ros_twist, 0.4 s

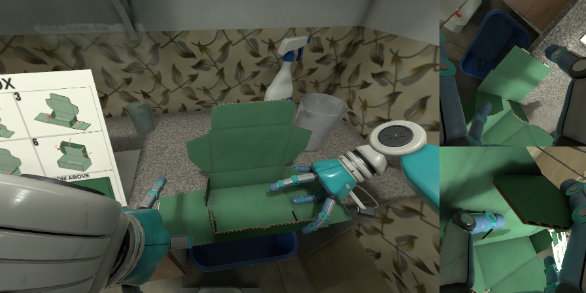R 345 -167 26, -10 70 -71, -4 71 70, 80, tips 0 -21 120, 71 0 121, 0 73 123, -76 0 121. L 238 108 82, 30 5 -95, -1 100 5, 91, tips 0 55 123, 93 0 112, 0 -49 123, -96 0 108. Base. Head 0 45. Camera 156 0 383, 71 0 -71, 0 -100 0

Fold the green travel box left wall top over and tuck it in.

right_twist: {linear: {x: 0.000, y: 0.000, z: 0.000}, angular: {x: 0.00, y: 0.00, z: 0.00}}
right_gripper: {position: 0.101}
right_thumb: {thumb_x: 0.000, thumb_y: 0.000, thumb_z: 0.000}
right_index: {index_x: 0.000, index_y: 0.000, index_z: 0.000}
right_middle: {middle_x: 0.000, middle_y: 0.000, middle_z: 0.000}
right_ring: {ring_x: 0.000, ring_y: 0.000, ring_z: 0.000}
left_twist: {linear: {x: -0.004, y: 0.013, z: -0.004}, angular: {x: 0.16, y: -0.04, z: -0.35}}
left_gripper: {position: 0.062}
left_thumb: {thumb_x: 0.000, thumb_y: -0.025, thumb_z: 0.000}
left_index: {index_x: 0.000, index_y: 0.000, index_z: 0.000}
left_middle: {middle_x: 0.000, middle_y: 0.032, middle_z: 0.000}
left_ring: {ring_x: 0.000, ring_y: 0.000, ring_z: 0.000}
cmd_vel: {linear: {x: 0.000, y: 0.000}, angular: {z: 0.000}}
head: {pan: 0.00, tilt: 0.00}
